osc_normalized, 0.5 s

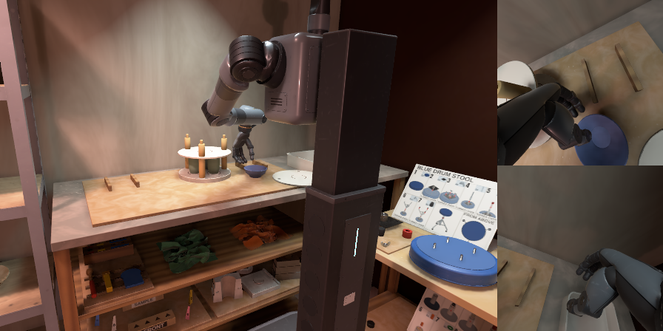R 601 -296 1083, 1 0 -100, 94 -34 1, 50, tips 17 14 123, 27 80 124, 6 80 124, -16 80 121. L 566 -76 890, -44 -16 -89, -83 -30 46, 35, tips 17 -21 124, 26 -72 124, 6 -73 124, -15 -73 121. Base. Camera -695 681 1240, 83 -50 -25, -51 -86 2

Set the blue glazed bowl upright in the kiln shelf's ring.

[0.000, 0.000, 0.000, 0.000, 0.000, 0.000, -0.03, 0.000, 0.000, 0.000, 0.000, 0.000, 0.000, 0.000, 0.000, 0.000, 0.000, 0.000, 0.000, 0.004, -0.002, -0.183, -0.014, 0.014, 0.000, 0.47, 0.001, -0.043, 0.002, -0.001, 0.020, 0.000, 0.000, 0.025, 0.000, 0.003, 0.034, 0.000, 0.000, 0.000, 0.000]
